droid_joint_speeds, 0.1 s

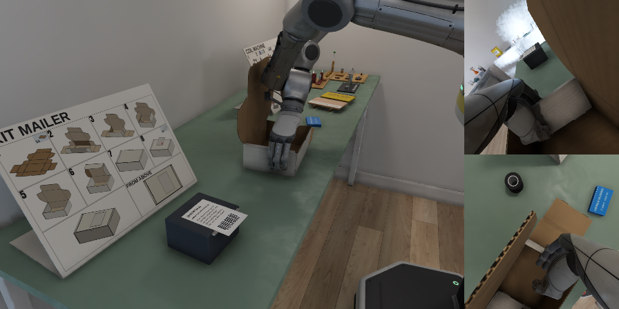R joints 94 57 -112 96 -64 38 -43, 605 -90 878, 13 83 -54, -2 -54 -84, 27, tips 15 29 134, 25 72 136, 7 72 135, -11 73 131. L joints 106 23 -125 82 -77 78 -23, 576 108 820, 0 0 -100, -4 -100 0, 30, tips 14 -26 135, 25 -72 135, 7 -72 135, -11 -73 131. Torso joints 660. Base. Camera 405 978 1282, 30 -84 -45, -94 -33 0

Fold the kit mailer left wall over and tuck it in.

[0.00, 0.00, 0.00, 0.00, 0.00, 0.00, 0.00, 0.62, 0.000, 0.000, 0.000, 0.000, 0.000, 0.000, 0.000, 0.000, 0.000, 0.000, 0.000, 0.000, 0.00, 0.00, 0.00, 0.00, 0.00, 0.00, 0.00, 0.74, 0.000, 0.000, 0.000, 0.000, 0.000, 0.000, 0.000, 0.000, 0.000, 0.000, 0.000, 0.000, 0.000, 0.000, 0.000, 0.00]
